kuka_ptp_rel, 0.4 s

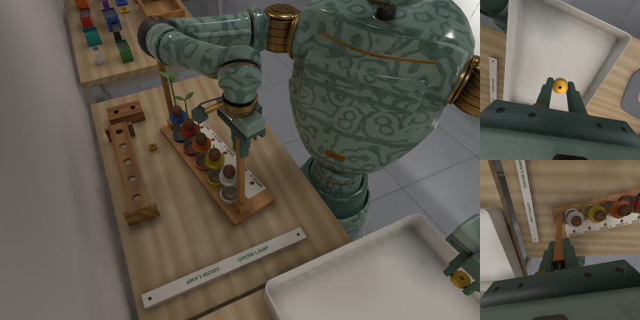R joints 107 45 -81 123 145 -123 -34, 399 -167 275, -1 0 -100, -39 -92 0, 15. L joints 103 63 -80 113 141 -126 67, 450 308 261, 0 0 -100, 46 89 0, 27. Torso joints 279. Base. Camera 824 99 821, -55 -35 -76, -53 85 -1

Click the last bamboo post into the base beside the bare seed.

R: PTP_REL {A1 -2.95, A2 0.30, A3 -0.11, A4 0.97, A5 -3.57, A6 1.18, A7 -0.50}
R: GRIP(0.0)
L: GRIP(18.9)
